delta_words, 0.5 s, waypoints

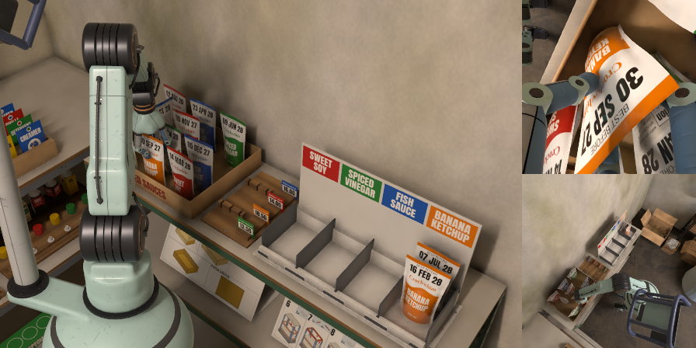R -321 1023 1327, 0 100 3, 60 -3 80, 26, tips 0 -19 147, 19 11 148, -19 11 147. Base. Camera 1146, 0 64 77, 100 1 0

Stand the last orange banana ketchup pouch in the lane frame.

R close 23t500507499i492496499m509495499 B500500500
